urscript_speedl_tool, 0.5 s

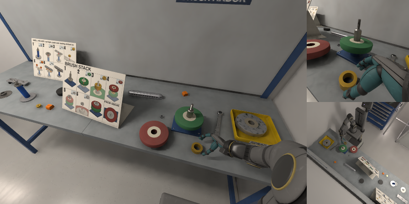R 233 584 329, -59 81 6, 10 -1 100, 69, tips 12 -1 105, 18 80 106, 3 80 105. Base. Head 16 43. Camera 625, 0 68 73, 100 0 0

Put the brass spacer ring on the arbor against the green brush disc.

speedl(in_tool([0.003, 0.001, 0.047, 0.00, 0.00, 0.00]), a=5)
rq_move(36)
set_thumb([0.000, 0.000, 0.000])
set_index([0.000, 0.000, 0.000])
set_middle([0.000, 0.000, 0.000])
set_base([0.000, 0.000, 0.000])
set_head([0.00, 0.00])
